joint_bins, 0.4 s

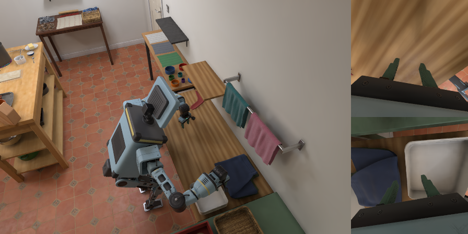R joints 115 83 -72 101 -92 91 -83, 477 -514 891, 15 0 -99, -97 -18 -14, 60. L joints 116 34 -80 115 85 -98 16, 459 123 851, 5 2 -100, -89 -44 -5, 53. Torso joints 315. Base. Camera 17 -1094 2349, 19 65 -73, 94 -33 -4

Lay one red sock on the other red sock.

128 128 128 128 128 128 128 139 122 158 126 114 125 138 98 105 128 128 128 128
